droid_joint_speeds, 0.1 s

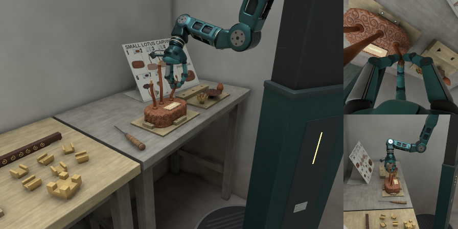R joints -29 9 94 41 -103 96, 348 232 134, 0 0 -100, 55 -84 0, 10, tips 0 -12 152, 12 7 152, -13 7 152. Torso joints 834. Base. Camera -581 535 443, 87 -27 -42, -30 -95 -1

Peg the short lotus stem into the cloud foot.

[0.00, 0.00, 0.05, 0.01, -0.04, 0.03, 0.90, 0.000, -0.024, 0.000, 0.018, 0.009, 0.002, -0.019, 0.010, 0.002, 0.000, 0.000, 0.000, 0.00]
